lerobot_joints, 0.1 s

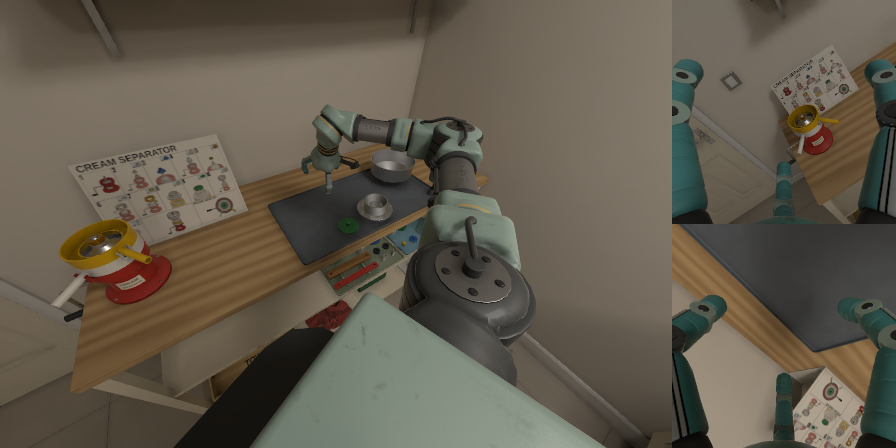R joints 84 77 -84 97 -140 90 93, 516 -557 185, 37 -25 -89, 15 97 -21, 106, tips 0 -63 147, 52 30 147, -51 30 147. L joints 65 60 -15 143 -133 79 -68, 440 185 518, 80 -60 -9, -60 -80 3, 142, tips 0 82 147, 71 -41 147, -71 -41 147. Torso joints 379. Base. Head -52 45. Camera 75 -65 616, 43 -56 -71, -79 -62 0
{"right_j1.pos": 84.3, "right_j2.pos": 76.6, "right_j3.pos": -83.9, "right_j4.pos": 96.9, "right_j5.pos": -139.8, "right_j6.pos": 89.5, "right_j7.pos": 92.8, "right_grip.pos": 74, "right_thumb_x.pos": 0.0, "right_thumb_y.pos": -63.5, "right_thumb_z.pos": 147.4, "right_index_x.pos": 51.8, "right_index_y.pos": 29.8, "right_index_z.pos": 147.1, "right_middle_x.pos": -51.2, "right_middle_y.pos": 29.5, "right_middle_z.pos": 146.7, "left_j1.pos": 64.9, "left_j2.pos": 59.5, "left_j3.pos": -14.6, "left_j4.pos": 143.4, "left_j5.pos": -132.6, "left_j6.pos": 78.9, "left_j7.pos": -68.2, "left_grip.pos": 100, "left_thumb_x.pos": 0.0, "left_thumb_y.pos": 82.0, "left_thumb_z.pos": 146.6, "left_index_x.pos": 71.1, "left_index_y.pos": -41.0, "left_index_z.pos": 146.5, "left_middle_x.pos": -71.1, "left_middle_y.pos": -41.0, "left_middle_z.pos": 146.5, "t1.pos": 379.4, "forward.pos": 0.0, "left.pos": 0.0, "turn_left.pos": 0.0, "pan.pos": -51.9, "tilt.pos": 45.1}

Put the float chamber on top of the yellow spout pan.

{"right_j1.pos": 83.9, "right_j2.pos": 81.0, "right_j3.pos": -85.0, "right_j4.pos": 88.4, "right_j5.pos": -132.2, "right_j6.pos": 91.6, "right_j7.pos": 74.1, "right_grip.pos": 68, "right_thumb_x.pos": 0.0, "right_thumb_y.pos": -56.7, "right_thumb_z.pos": 147.0, "right_index_x.pos": 46.1, "right_index_y.pos": 26.9, "right_index_z.pos": 146.7, "right_middle_x.pos": -46.0, "right_middle_y.pos": 26.7, "right_middle_z.pos": 146.8, "left_j1.pos": 64.9, "left_j2.pos": 59.5, "left_j3.pos": -14.6, "left_j4.pos": 143.4, "left_j5.pos": -132.7, "left_j6.pos": 78.9, "left_j7.pos": -68.2, "left_grip.pos": 100, "left_thumb_x.pos": 0.0, "left_thumb_y.pos": 82.0, "left_thumb_z.pos": 146.6, "left_index_x.pos": 71.1, "left_index_y.pos": -41.0, "left_index_z.pos": 146.5, "left_middle_x.pos": -71.1, "left_middle_y.pos": -41.1, "left_middle_z.pos": 146.5, "t1.pos": 379.4, "forward.pos": -0.3, "left.pos": 0.0, "turn_left.pos": 0.0, "pan.pos": -51.8, "tilt.pos": 45.1}
